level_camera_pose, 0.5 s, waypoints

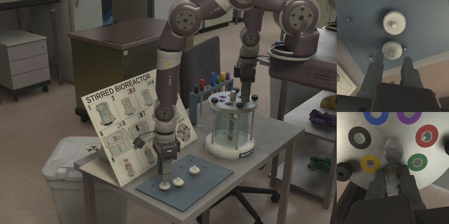R 280 564 1436, 0 100 0, 10 0 99, 24. L -10 711 1149, -1 100 0, 32 0 -95, 29. Base. Camera 782, 0 40 92, 100 0 0
R570641609500600500510500599024 L497678537499600500532500405029 B500500500

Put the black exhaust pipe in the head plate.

R565631616500600500508500600027
